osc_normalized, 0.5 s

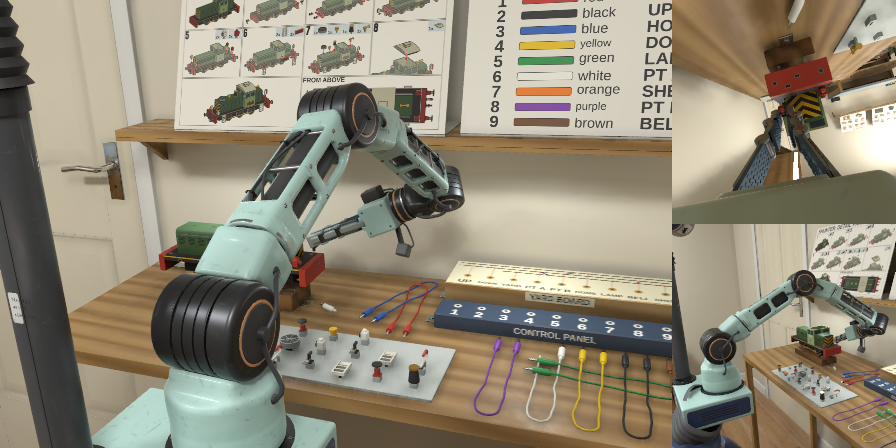R 638 149 933, 0 91 -40, -100 0 0, 11. Base. Camera -542 -390 1376, 88 37 -31, 37 -93 -5

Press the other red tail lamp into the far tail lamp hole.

[0.001, 0.041, -0.006, 0.014, -0.005, -0.001, 1.00, 0.000, 0.000, 0.000]
